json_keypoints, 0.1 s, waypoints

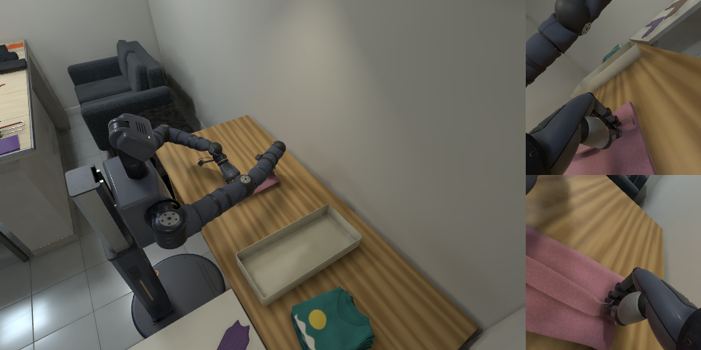R 654 68 839, -2 -16 -99, 9 98 -16, 0, tips 14 33 125, 22 48 125, 3 48 126, -12 47 122, -28 49 109. L 433 57 840, 3 -31 -95, -10 95 -31, 0, tips 15 -36 125, 22 -50 126, 4 -49 126, -13 -47 122, -27 -49 109. Base. Camera 27 -858 1896, 39 61 -69, 84 -54 0
{"right": {"points": [656.7, 86.8, 957.8, 653.4, 57.8, 841.0, 655.3, 77.8, 837.7], "thumb": [14.0, 32.8, 124.8], "index": [21.8, 48.5, 125.1], "middle": [2.8, 48.0, 125.6], "ring": [-12.4, 46.8, 121.8], "little": [-27.9, 48.6, 109.4]}, "left": {"points": [430.0, 93.8, 954.4, 432.5, 66.4, 837.1, 434.4, 47.5, 843.3], "thumb": [14.9, -35.7, 124.6], "index": [21.6, -49.8, 125.5], "middle": [4.5, -49.1, 125.6], "ring": [-12.7, -47.3, 121.7], "little": [-27.1, -48.7, 109.4]}, "base": [0.0, 0.0, 0.000]}

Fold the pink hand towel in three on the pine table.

{"right": {"points": [656.6, 84.7, 952.6, 653.4, 55.8, 835.8, 655.2, 75.5, 832.5], "thumb": [20.6, 74.1, 103.6], "index": [17.7, 26.3, 113.0], "middle": [5.4, 36.2, 119.1], "little": [-27.8, 48.5, 109.4]}, "left": {"points": [430.0, 93.6, 950.1, 432.5, 66.2, 832.9, 434.4, 47.3, 839.0], "thumb": [20.4, -75.6, 103.2], "index": [17.6, -26.4, 113.0], "middle": [4.7, -38.5, 119.2], "ring": [-12.5, -47.8, 121.6], "little": [-27.0, -48.7, 109.4]}, "base": [0.4, 0.0, 0.000]}
